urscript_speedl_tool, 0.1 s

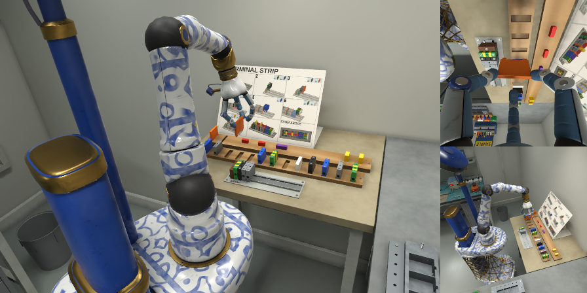R 32 491 993, 22 97 -10, 82 -13 56, 49, tips 0 -38 147, 32 23 147, -18 11 143. Base. Camera 675, -5 51 86, 100 9 0

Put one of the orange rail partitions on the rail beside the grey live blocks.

speedl(in_tool([-0.223, -0.052, 0.043, 0.00, 0.00, 0.00]), a=5)
rq_move(194)
set_thumb([0.000, 0.000, 0.000])
set_index([0.000, 0.000, 0.000])
set_middle([0.000, 0.000, 0.000])
set_base([0.000, 0.000, 0.00])
